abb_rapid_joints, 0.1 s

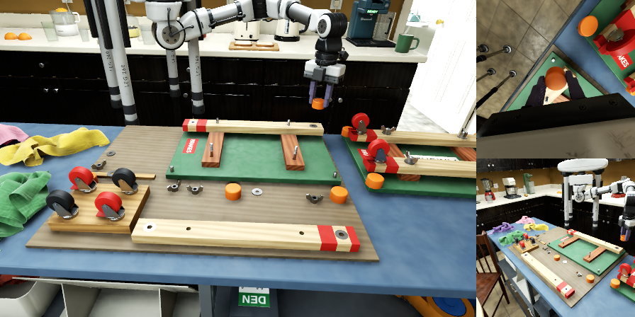R joints -78 105 97 89 75 83 -117, 709 306 934, 1 0 -100, 96 30 1, 39. Torso joints 618. Base. Camera 1288 -400 1263, -70 47 -54, 55 83 2
MoveAbsJ [-77.7,104.9,96.6,89.3,75.2,83.5,-117.2], vmax, fine, tool0;
g_MoveTo 38.7;
Set_torso [618.3];
Set_base [0.0,0.0,0.0];

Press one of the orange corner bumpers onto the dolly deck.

MoveAbsJ [-78.5,103.0,98.6,89.9,77.1,81.5,-116.9], vmax, fine, tool0;
g_MoveTo 0.5;
